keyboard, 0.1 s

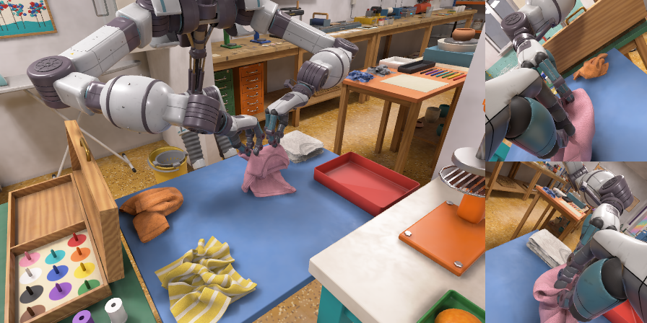R 3 456 824, 24 96 17, 68 -29 67, 0, tips 24 53 151, 35 69 154, 6 66 153. L 85 456 891, -19 95 -24, 70 30 64, 0, tips 13 -55 150, 28 -63 153, 6 -70 156. Base. Camera 585, -2 51 86, 100 5 0

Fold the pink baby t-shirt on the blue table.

R> a1 f3 w6 q1 L> a2 f3 w7 q1
